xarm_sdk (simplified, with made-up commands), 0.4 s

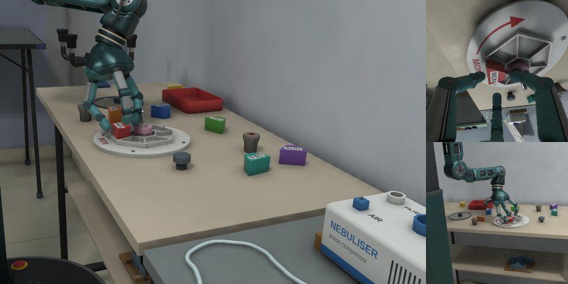R 336 -67 54, 33 -27 -90, 94 15 30, 49, tips 0 -34 152, 30 17 152, -26 15 152. Base. Camera 666 -1003 338, -14 94 -31, 98 16 5
arm.set_servo_cartesian([336.5, -66.9, 54.4, 161.5, 17.8, 93.4])
arm.set_gripper_position(283)
arm.move_thumb(0.0, -34.0, 152.4)
arm.move_index(30.1, 17.4, 152.3)
arm.move_middle(-26.0, 15.0, 151.9)
base.move(0.0, 0.0, 0.0)

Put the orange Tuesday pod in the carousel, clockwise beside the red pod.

arm.set_servo_cartesian([329.5, -50.0, 98.1, 155.4, 10.4, 82.3])
arm.set_gripper_position(316)
arm.move_thumb(0.0, -35.2, 152.5)
arm.move_index(30.8, 18.0, 152.9)
arm.move_middle(-30.7, 17.4, 152.2)
